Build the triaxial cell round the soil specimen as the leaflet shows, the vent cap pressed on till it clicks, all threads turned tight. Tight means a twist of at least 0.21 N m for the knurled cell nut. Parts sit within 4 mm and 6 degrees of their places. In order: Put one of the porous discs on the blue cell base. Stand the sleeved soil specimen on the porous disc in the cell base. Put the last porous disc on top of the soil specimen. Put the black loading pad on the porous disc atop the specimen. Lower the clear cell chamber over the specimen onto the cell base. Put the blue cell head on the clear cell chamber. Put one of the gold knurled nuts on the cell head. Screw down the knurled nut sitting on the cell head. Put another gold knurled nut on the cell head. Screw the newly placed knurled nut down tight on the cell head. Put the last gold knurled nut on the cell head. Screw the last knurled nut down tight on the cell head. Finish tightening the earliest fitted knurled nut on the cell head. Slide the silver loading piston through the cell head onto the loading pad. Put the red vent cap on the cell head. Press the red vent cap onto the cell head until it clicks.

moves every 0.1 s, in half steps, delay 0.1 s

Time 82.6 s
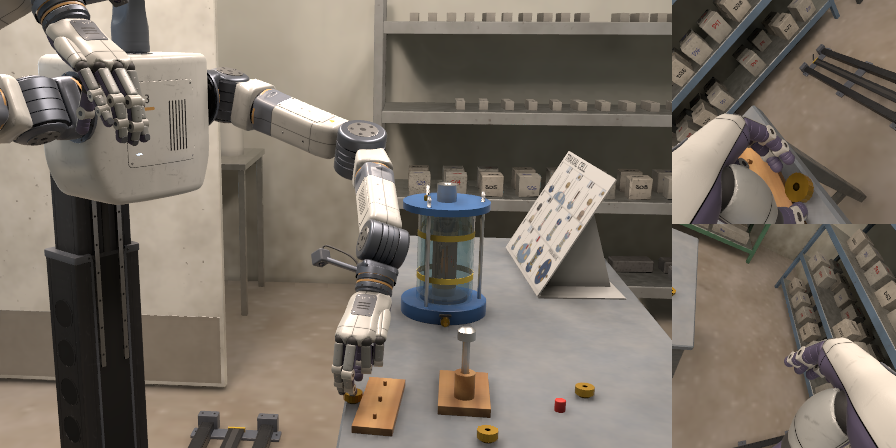C514 R431538512500600500578500438096t515488623i521606624m504606625r487607622l472604602e338529531 L508642556500600500532500595036t515479624i523428626m506428625r490460566l479461559e511565654

Lt500496500i500506500m500505500
Li500506500m500505500
L500500500t500496500i500506500m500505500
Lt500501500i500501500m500505500
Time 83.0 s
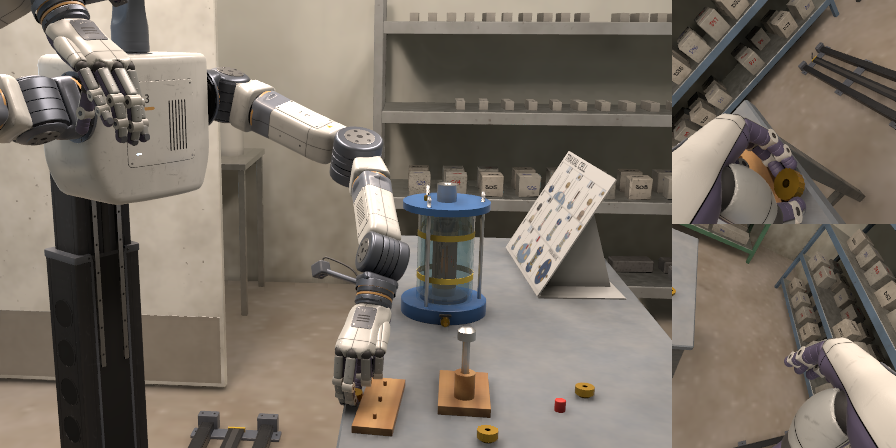C514 R431538512500600500578500438096t515488623i521606624m504606625r487607622l472604602e338529531 L508646556500600500532500595027t515475624i523434626m506433625r490460566l479461559e510568654

Lt500498499i500502499m500501499
Lt501492498i499504498m500502498r500500499l500500499
Lt501485497i499507498m500504498r500500497l501500497
Lt501489498i499505499m500504499
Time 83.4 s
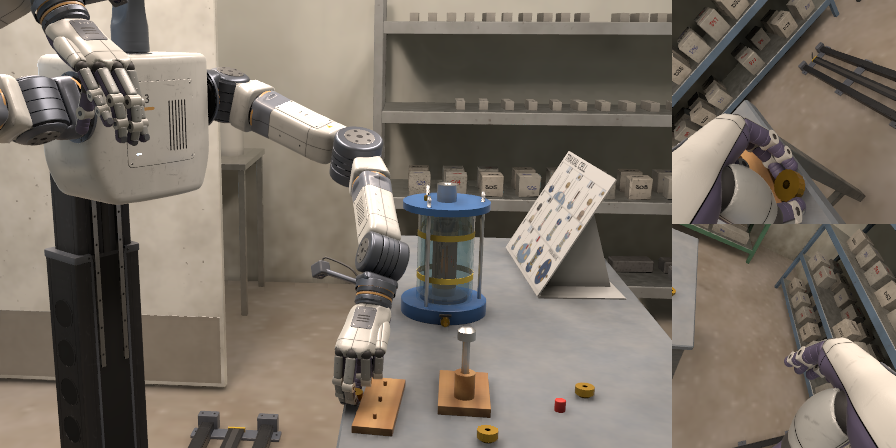C514 R431538512500600500578500438096t515488623i521606624m504606625r487607622l472604602e338529531 L508646556500600500532500595024t515475624i524437625m506435625r490460566l478461559e510568654

Lr500500497
Li499506498r500500497l501499498
L500484500500498500500t501490498m500505498l501500498
L500452500500492500500r500500497l500500498
